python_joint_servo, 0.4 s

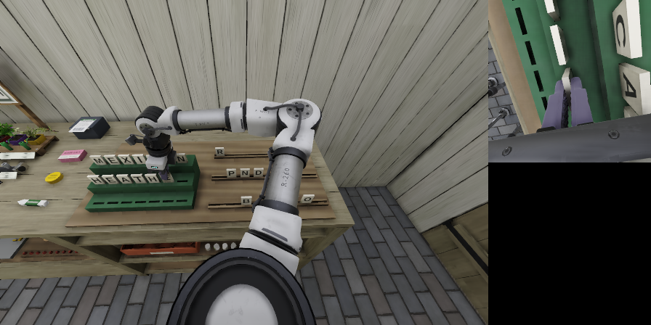R joints 28 104 -91 113 -76 73 -6, 631 266 123, -1 20 -98, 100 1 -1, 6. Torso joints 626. Base. Camera 249 -3 597, 67 -2 -74, -3 -100 0
arm.servo_j([0.485, 1.809, -1.581, 1.978, -1.328, 1.272, -0.104])
arm.gripper.move(0.006)
torso.move(0.626)
base.move(0.000, 0.000, 0.000)

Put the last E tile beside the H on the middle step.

arm.servo_j([0.483, 1.801, -1.596, 1.982, -1.343, 1.260, -0.101])
arm.gripper.move(0.000)
